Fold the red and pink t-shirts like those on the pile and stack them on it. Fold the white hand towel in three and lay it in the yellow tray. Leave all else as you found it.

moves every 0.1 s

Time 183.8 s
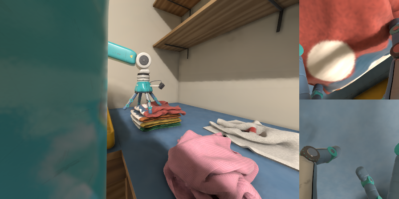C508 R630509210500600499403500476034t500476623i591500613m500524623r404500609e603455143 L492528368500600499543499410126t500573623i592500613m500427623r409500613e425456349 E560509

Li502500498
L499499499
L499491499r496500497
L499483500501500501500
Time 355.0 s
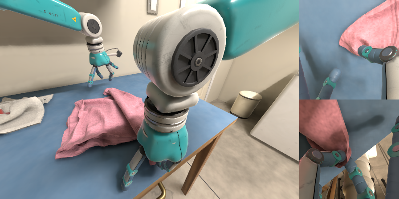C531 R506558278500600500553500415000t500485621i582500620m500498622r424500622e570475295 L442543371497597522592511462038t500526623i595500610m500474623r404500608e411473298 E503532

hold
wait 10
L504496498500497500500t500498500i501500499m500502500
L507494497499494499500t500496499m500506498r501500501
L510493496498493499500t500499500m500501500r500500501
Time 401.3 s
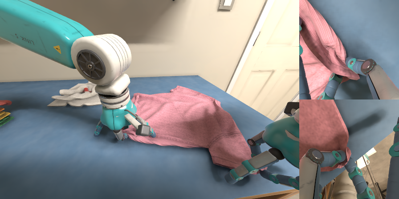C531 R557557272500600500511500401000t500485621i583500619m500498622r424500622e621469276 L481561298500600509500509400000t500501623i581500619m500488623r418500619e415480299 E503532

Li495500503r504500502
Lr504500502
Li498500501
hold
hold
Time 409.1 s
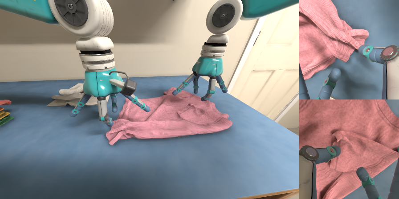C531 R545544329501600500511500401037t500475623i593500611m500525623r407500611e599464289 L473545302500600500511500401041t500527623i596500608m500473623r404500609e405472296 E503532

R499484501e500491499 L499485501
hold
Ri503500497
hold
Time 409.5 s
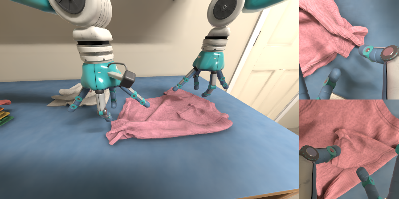C531 R545540329501600500511500401037t500475623i593500612m500525623r407500611e599462289 L473542303500600499511499401041t500527623i596500608m500473623r404500609e405467296 E503532

Ri503500497 B501500505
B505500518
B509500537
R498499501 B512502550
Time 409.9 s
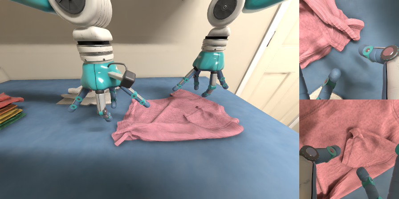C531 R545540329500600500511500401037t500475623i592500612m500525623r407500611e601462286 L473542303500600500511500401041t500527623i596500608m500473623r404500609e407467298 E503532

Ri505500495 L498500500 B514503554
R499499500 L499499500 B514505548
B511507533
Ri503500497 B506509517
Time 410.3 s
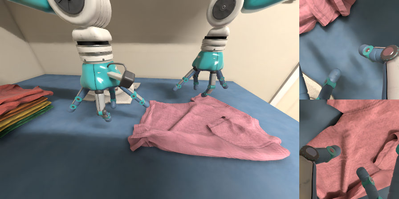C531 R544541329501600500511500401037t500475623i593500611m500525623r407500611e599462289 L473542302500600499511499401041t500527623i596500608m500473623r404500609e405467296 E503532

R502498497i503500497 L502498498
hold
hold
L499499500
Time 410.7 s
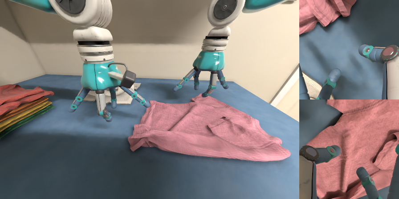C531 R545540329501600500511500401037t500475623i593500612m500525623r407500611e600462289 L473542303500600499511499401041t500527623i596500608m500473623r404500609e405467296 E503532

hold
hold
R505500505500501500500 L507499507500501500500 B500500500
R509502512500503500500 L513500515500503500500
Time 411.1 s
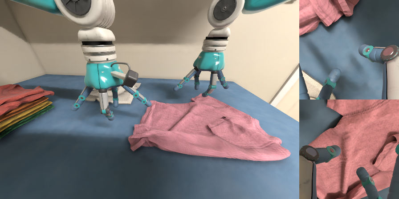C531 R546541331501600500510500400037t500475623i593500612m500525623r407500611e600462289 L475542305500600499510499401041t500527623i596500608m500473623r404500609e406468297 E503532

R511503515500504500500 L517500518500504500500
R511503515500504500500 L517499518500504500500
R511502515500504500500 L516499517501504500500
R511502515501503500500 L516500517501504500500
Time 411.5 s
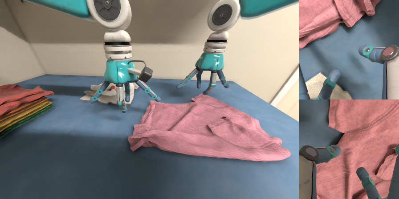C531 R551543338501600500504500400037t500475623i593500612m500525623r407500611e599465289 L482542313500600500504500400041t500527623i596500608m500473623r404500609e414469299 E503532

R511502515501503500500 L517500518500504500500
R510503514500503500500 L517499518500503500500
R511503514500504500500 L516499518500503499500
R511502514500504500500 L515500517500504499500
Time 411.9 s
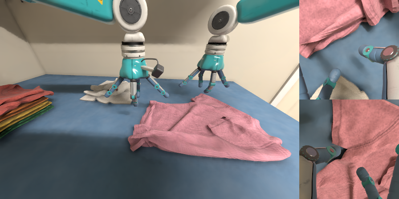C531 R556544344501600500499500400037t500475623i593500612m500525623r407500611e598467290 L489543321500600499499499400041t500527623i596500608m500473623r404500609e422471300 E503532

R511502515500504500500 L516500517501504500500
R510503515500503500500 L516500518501504500500
R511503514501503500500 L516499518501503500500
R511502514501504500500 L516499517500503500500
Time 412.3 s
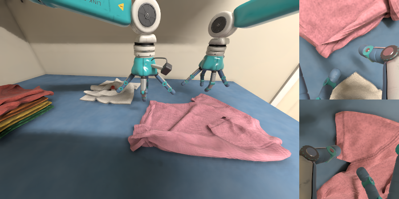C531 R560546351500600500494500400037t500475623i593500612m500525623r407500611e595471291 L496543330500600500494500400041t500527623i596500608m500473623r404500609e431473301 E503532

R511502515500504500500 L517499517500504500500
R510502514500503500500 L515500516500504500500
R506501508 L509500510
hold
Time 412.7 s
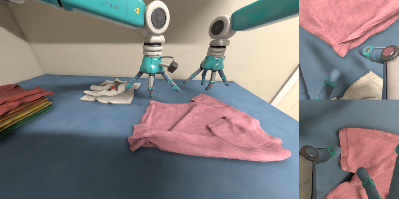C531 R563547356500600500490500401037t500475623i593500612m500525623r407500611e591474292 L500544335500600499490499401041t500527623i596500608m500473623r404500609e440475300 E503532

hold
hold
R503502502t500501500m500498500 L505505502t500502500m500498500
R505506505m500499500 L511511504501500500500
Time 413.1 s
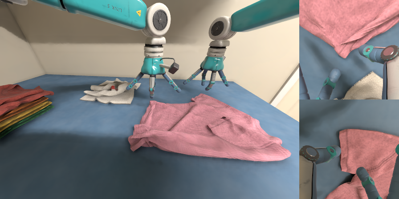C531 R564548357501600500490500401036t500476623i593500612m500524623r407500611e591474292 L502545336500600500490500401042t500528623i596500608m500473624r404500609e442475300 E503532

R505508505 L513513503
R505507504500501501500 L511512503
R504507503 L508512502
R503508502 L506511501
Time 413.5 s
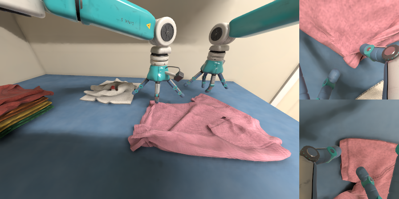C531 R566552359499600500489500401035t500476623i593500612m500524623r407500611e588478292 L506551338500600500490500401044t500529623i596500608m500471624r404500609e449480298 E503532

R501508502 L504510501
R501507501 L502510501
R501508500 L502509500
R501508499 L502508499
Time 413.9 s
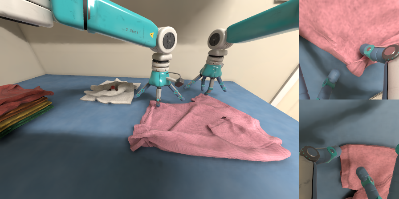C531 R567556359500600500489500401035t500476623i593500612m500524623r407500611e586481293 L507556338500600500490500401044t500529623i596500608m500471624r404500609e452483297 E503532

R501508500 L501508499
R501507500 L501507499
R500504499 L500504500
hold
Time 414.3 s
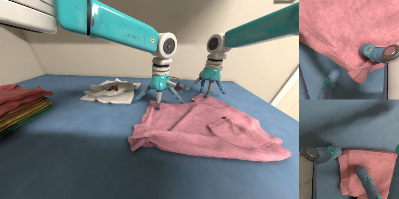C531 R567559360500600500489500401035t500476623i593500612m500524623r407500611e585484292 L508559338500600500490500401044t500529623i596500608m500471624r404500609e453485296 E503532

R500499499
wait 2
R500499499 L500499499
R500500499 L500500499
R500501499 L500501499
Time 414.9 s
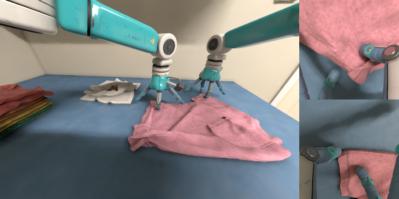C531 R567560360500600500489500401035t500476623i593500612m500524623r407500611e584484292 L508559338500600500490500401044t500529623i596500608m500471624r404500609e453485296 E503532

R500501499 L500502499
R500501499 L500502499
R499501499 L500501499
R499501499 L500501499
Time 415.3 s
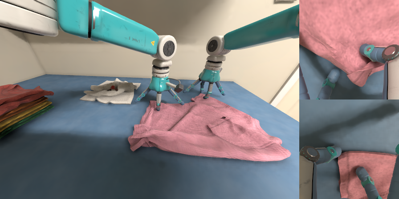C531 R567561360500600500489500401035t500476623i593500612m500524623r407500611e584485292 L508560338500600500490500401044t500529623i596500608m500471624r404500609e454486296 E503532

R500502500
hold
hold
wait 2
Rt500505500m500496500 Lt500496501m500506500
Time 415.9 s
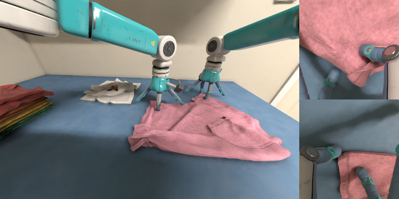C531 R567561360500600500489500401035t500476623i593500612m500524623r407500611e583485293 L508560338500600500490500401044t500528623i596500608m500471624r404500609e454486296 E503532

hold
Rt500505500 L500501500t500496500
Rt500505500m500496500 L500501501501500499500t500494500m500506500
R500502500t500505500m500496500 Lt500499499m500506499
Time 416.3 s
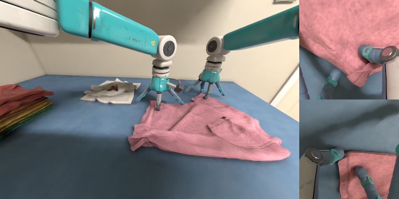C531 R567561360500600500489500401027t500482623i593500612m500522623r407500611e583485293 L508560338500600500490500401035t500526624i596500608m500477624r404500609e454486296 E503532

Rt500505500m500501500 Lm500506500
Rt500505500 L500502501m500506500
Rt500505500 Lm500505500
Rt500505500 Lt500501501m500506500
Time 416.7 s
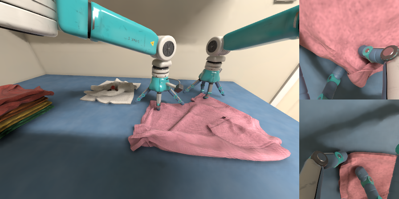C531 R567561360500600500489500401021t500488623i593500612m500522622r407500611e583485293 L508560338500600500490500401029t500526623i596500608m500484624r404500609e453486296 E503532

Rt500505500m500502501 Lm500506500
Rt500505500 L500502500m500506500
Rt500505500 Lt500501500m500506499
R500502499t500505500 Lm500507499
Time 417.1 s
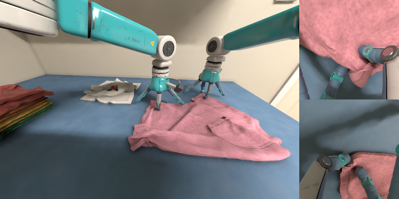C531 R567561360500600500489500401017t500493623i593500612m500523622r406500611e583485293 L508560339500600500490500401024t500526623i596500608m500489624r404500609e453486296 E503532

Rt500506500 L500501500m500506499
Rt500506500 L500501500m500505500
Rt500506497m500495499 Lm500506502
Rt500515489i501500499m500478491r500500499 L500502500m500506502
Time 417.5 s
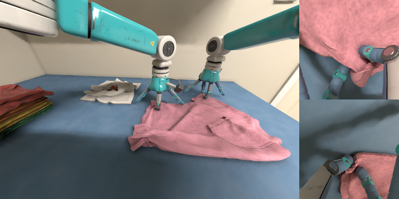C531 R567561360500600500489500401011t500499624i593500612m500523622r406500611e583485293 L508560339500600500490500401017t500527623i596500608m500496624r404500609e453486296 E503532

Rt500522481i499500501m500467480r502500502 Lm500506500
Rt500520481i496500503m500468477r505500504 L500503498t500488496i498500501m500516487r501500501
Rt500519483i495500503m500469479r505500504 L499502498t500478490i496500503m500528473r503500503
R500501500i495500503r505500503 Lt500473485i495500504m500531465r506500505
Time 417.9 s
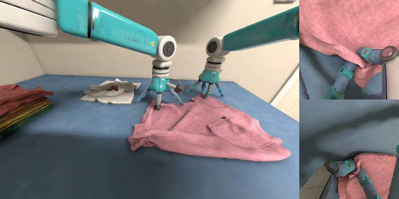C531 R567562360500600500489500401000t500504619i589500615m500517620r411500614e583486293 L508561338500600501490501401001t500522621i594500610m500507619r405500610e453486296 E503532

Ri494500504r504500503 L500500500t500477487i495500504m500528472r507500505
Ri494500503r503500502 L500501499i495500504m500528473r506500504
Ri494500503r504500503 Li495500504r505500504
R500502500i494500503r502500501 Li494500504m500528471r506500504
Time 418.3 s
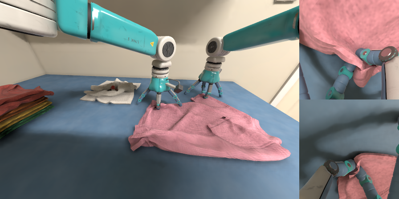C531 R567562360500600500489500401000t500504619i582500618m500517620r414500617e583486293 L508561339501600501490501401000t500521621i590500614m500507620r412500615e453486296 E503532

Ri494500503 L500502499i494500504
Li494500504
Li494500503r504500502
Li495500503r504500502
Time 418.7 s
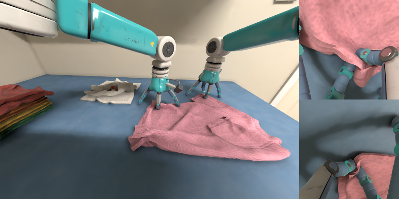C531 R567562360500600500489500401000t500504619i577500621m500517620r420500620e583486293 L508561339501600501490501401000t500521621i583500618m500508620r417500619e453486296 E503532

Rr496500497 Li496500502r504500502
R500501500 Li496500502r504500502
Li497500501
Lr503500501
Li498500501
R500502500 Lr502500501
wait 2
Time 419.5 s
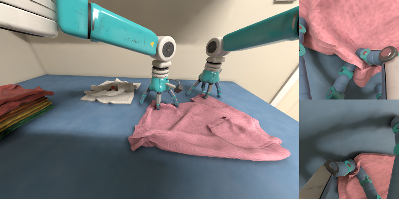C531 R567562360500600500489500401000t500504619i576500622m500517620r420500621e583486293 L508561339501600501490501401000t500521621i576500622m500508620r424500622e453486296 E503532

hold
R501499499 L497498502
R502496499 L494494504
R502493499 L492492506500500501500
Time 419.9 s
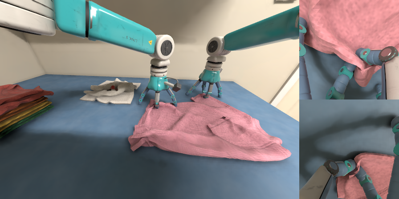C531 R567561359500600500489500401000t500504619i576500622m500517620r420500621e584485292 L506560340500600500490501401000t500521621i576500622m500508620r425500622e452486296 E503532

R502490498501499499500 L492490505
R502487497 L492490503
R502487497 L492491502
R503485497 L491492502499500500500
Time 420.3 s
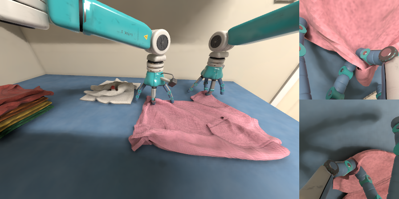C531 R568557359501600500490500400000t500504620i576500622m500517620r420500621e588482292 L502556341500600500490500401000t500521621i576500622m500508620r425500622e449483297 E503532

R503483496 L491492501
R503481495 L492493501
R502480493 L493493501
R501478491 L495493499
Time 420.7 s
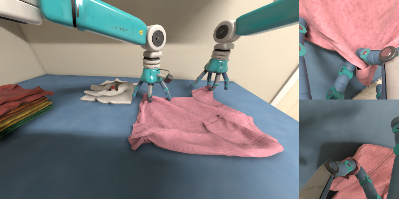C531 R569549356501600500490500401000t500504620i576500622m500517620r420500621e594477291 L499554342500600499489499401000t500521621i576500622m500508620r425500622e446482298 E503532

R501477490 L497492498
R500475488e515481495 L499491497
R500475486e516480493 L499491496
R499475485e515481493 L498491495
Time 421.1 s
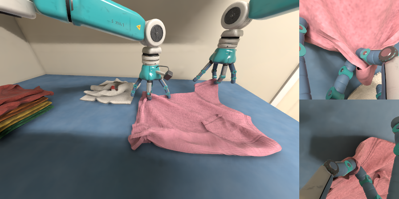C531 R569539351500600501490501401000t500504620i576500622m500517620r420500621e600469289 L499551341500600499489499401000t500521621i576500622m500508620r425500622e444480299 E503532

R499478484 L499492495
R499483484 L499494494
R499489483 L499496494
R498494481 L499498494
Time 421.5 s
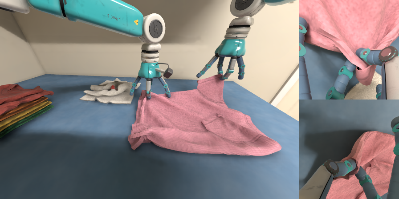C531 R569533345500600500490500401000t500504620i576500622m500517620r420500621e607463285 L498549339500600499490499401000t500521621i576500622m500508620r425500622e441478300 E503532

R498497479 L499499493
R498498477 L499499493
R497499476 L499499492
R497499474 L499499491
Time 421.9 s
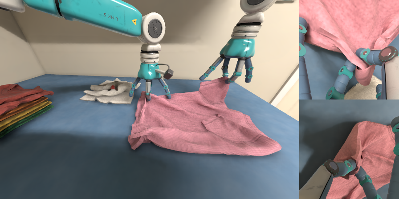C531 R568533335500600500490500401000t500504620i576500622m500517620r420500621e613461282 L498549336500600500489499401000t500521621i576500622m500508620r425500622e439477300 E503532

R497499473 L500500491
R497498474e510491491 L500500491
R497498475e509493492 L499500491
R497498477e509496492 L499500491
